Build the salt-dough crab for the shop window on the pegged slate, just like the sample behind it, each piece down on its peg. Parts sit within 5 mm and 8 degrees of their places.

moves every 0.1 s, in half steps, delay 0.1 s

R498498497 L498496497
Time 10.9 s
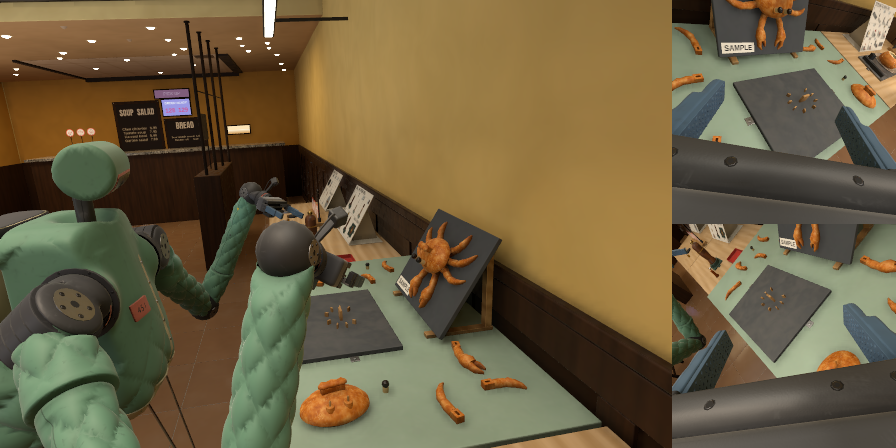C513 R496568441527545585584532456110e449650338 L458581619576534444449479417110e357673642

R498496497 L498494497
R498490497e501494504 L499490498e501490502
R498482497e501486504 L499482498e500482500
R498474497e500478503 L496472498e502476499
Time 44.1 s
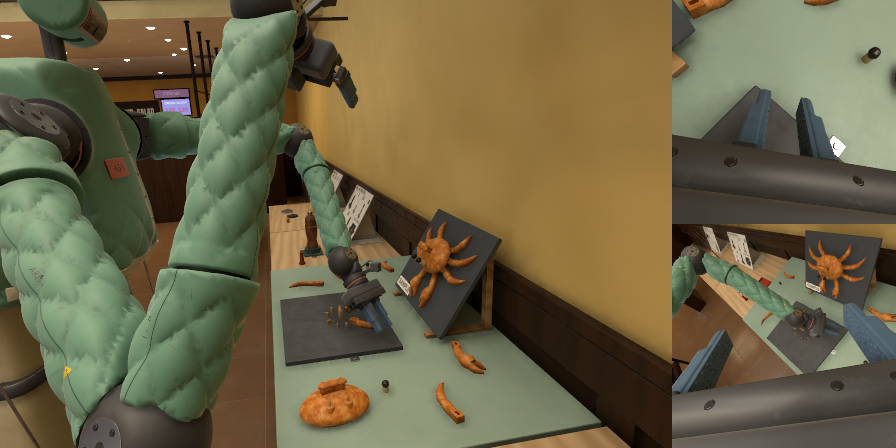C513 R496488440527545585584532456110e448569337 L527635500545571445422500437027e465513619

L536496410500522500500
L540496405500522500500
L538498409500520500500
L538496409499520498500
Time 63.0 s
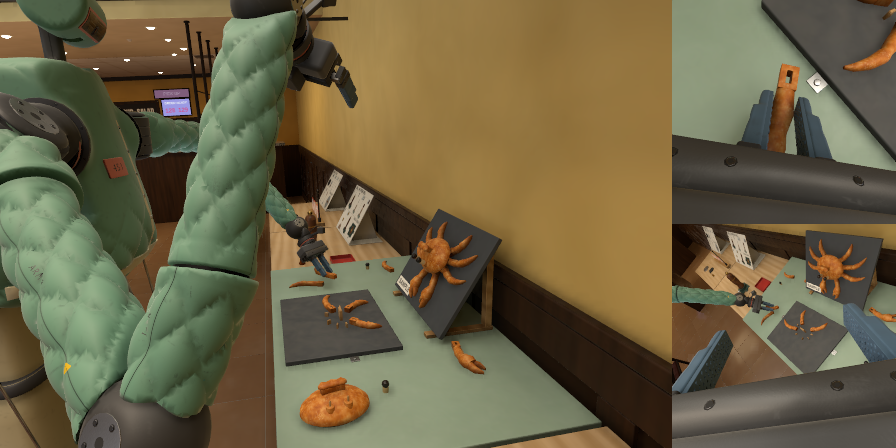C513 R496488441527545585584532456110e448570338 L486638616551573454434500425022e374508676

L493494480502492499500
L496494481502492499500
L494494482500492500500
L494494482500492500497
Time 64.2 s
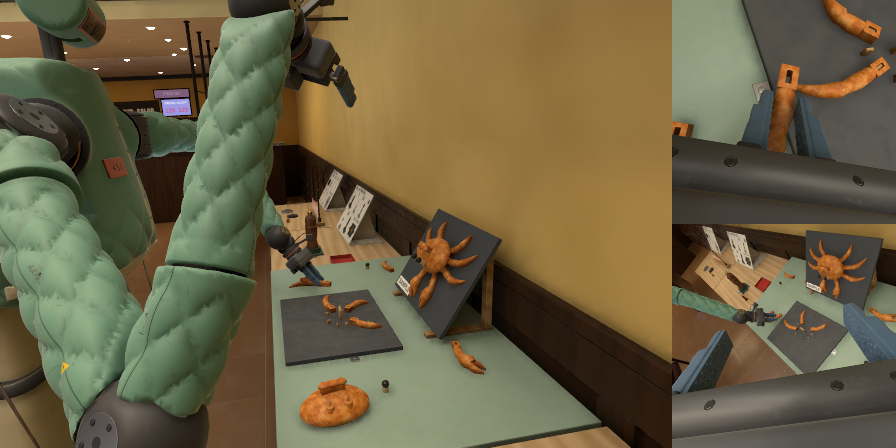C513 R495487441527545585584532456110e448570337 L480637592565573480471500404022e386510673

L496496399500450500500
L501496398500450500500e641562433
L503496394502448499500e649568420
L505494390502450499500e646574405
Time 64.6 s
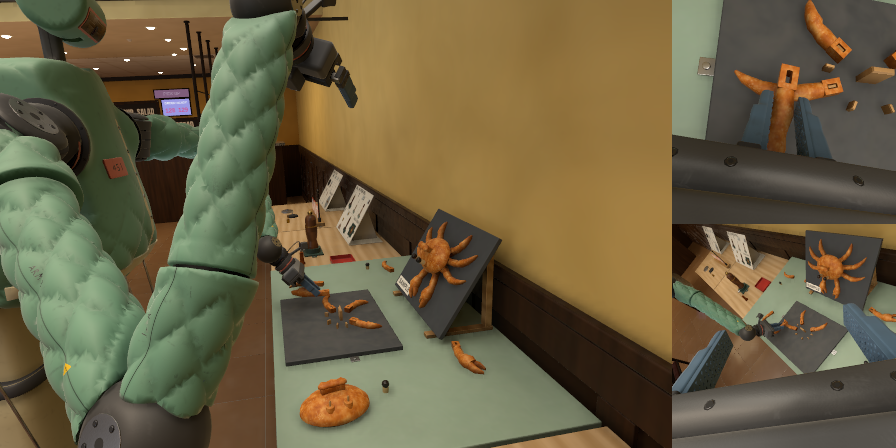C513 R496488441527545585584532456110e449570338 L479637571568573506508500400022e409522664

L508494388502452499500e633582394
L510496391502456499500e618578390
L509498400500464500500e597568395
L506502417500472500500
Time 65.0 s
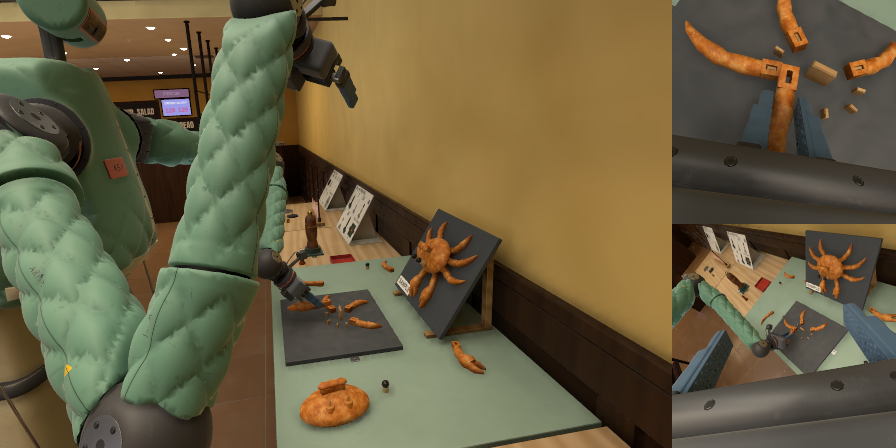C513 R496488440527545585584532456110e449570337 L481637548562573529543500410022e436538643

L503508443500482500500
L501514474499492498500
L501514494
hold
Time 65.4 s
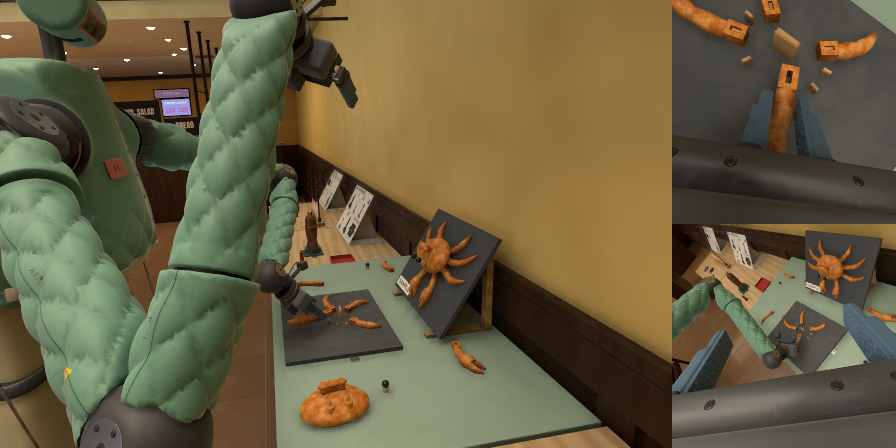C513 R496488440527545585584532456110e449570337 L482639534557573538556500417023e447548629

hold
hold
hold
hold
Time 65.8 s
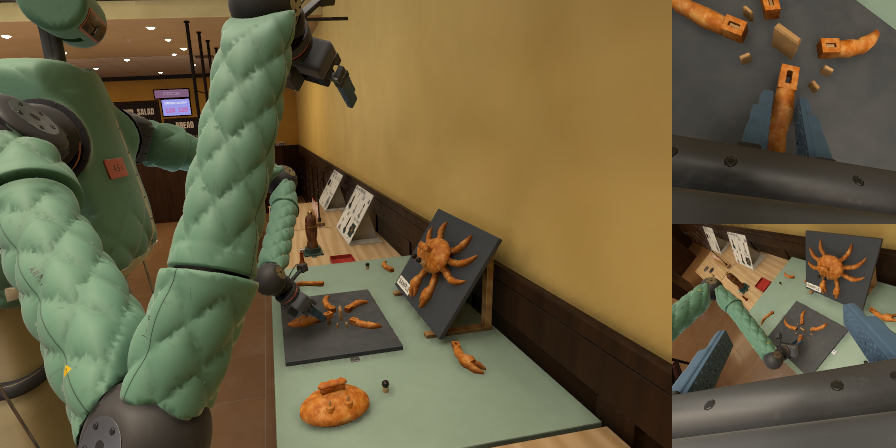C513 R496487440527545585584532456110e449570337 L482640534557573538555500417022e447549628

L497498502
L496500505
L497500507
hold
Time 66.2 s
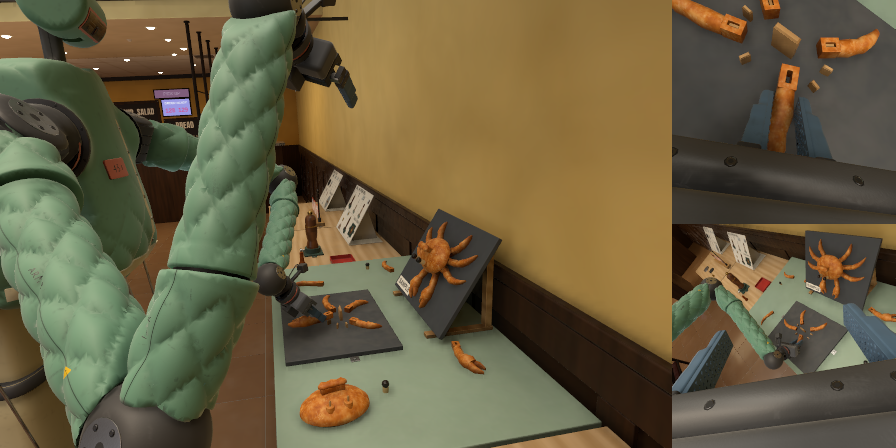C513 R496488440527545585584532456110e449570337 L482640534557573538555500417022e447549629

hold
hold
L498500501502500499500
L498504501
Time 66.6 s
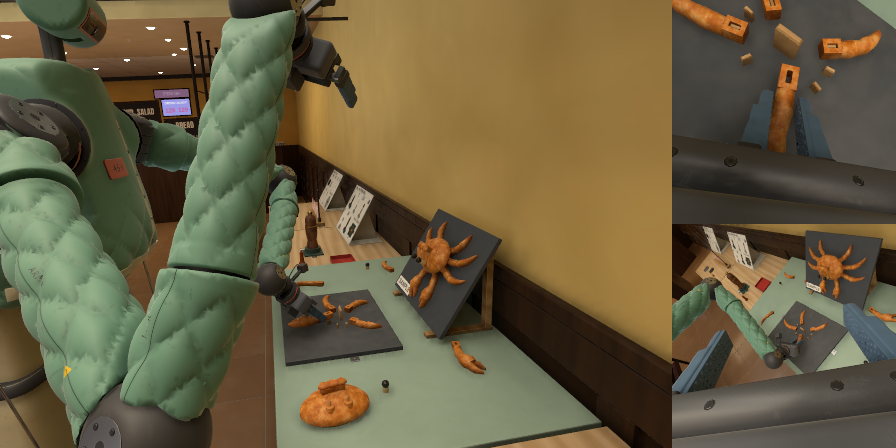C513 R496488440527545585584532456110e449570337 L483640535557573538555500417022e446549629

L498506501
L498506501
L498508501
L497510502
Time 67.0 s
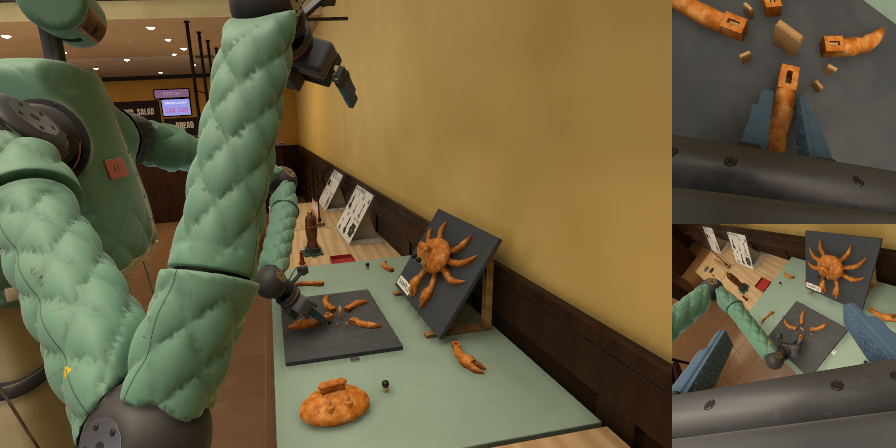C513 R496488440527545585584532456110e449570337 L483642535557572538555500417022e447550628

L497510502
L498510501
L498508501
hold
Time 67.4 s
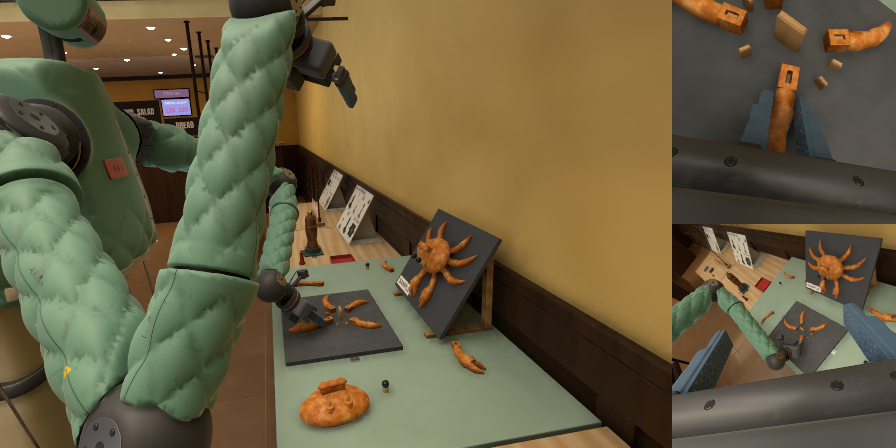C513 R496488440527545585584532456110e449570337 L483645535557572538555500417022e446551628

hold
hold
L498498501500498500510
L498498501500498500507
L498498501500500500500
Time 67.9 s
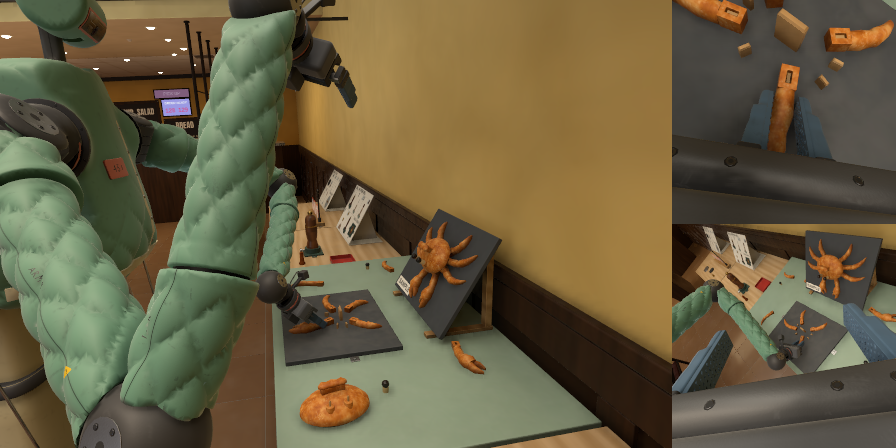C513 R496488440527545585584532456110e449570337 L483645535557572539556500417022e446552627

L497498502
L497492502
L497478502
L508464497500498500500
